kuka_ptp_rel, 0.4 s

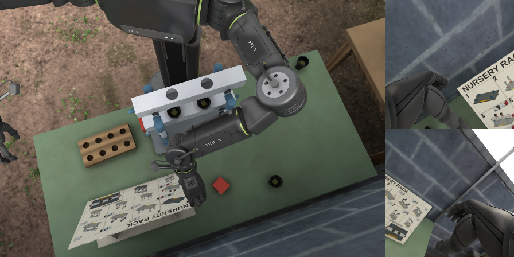R joints 97 74 -86 113 77 -50 25, 553 -279 478, 24 9 -97, 91 33 26, 52, tips 13 7 105, 18 71 105, 3 71 106, -11 72 102, -23 74 92. L joints 113 35 -132 106 61 -67 118, 564 200 322, 4 -5 -100, -81 -59 -1, 81, tips 13 9 104, 18 -87 104, 3 -88 105, -11 -88 103, -23 -86 87. Torso joints 858. Base. Camera 586 223 1215, -24 -5 -97, -20 98 0

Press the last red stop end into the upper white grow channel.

R: PTP_REL {A1 -0.05, A2 -0.05, A3 -0.03, A4 -0.13, A5 0.03, A6 0.07, A7 -0.08}
R: GRIP(51.6)
L: PTP_REL {A1 -12.19, A2 4.53, A3 1.59, A4 -1.95, A5 -11.96, A6 0.63, A7 4.90}
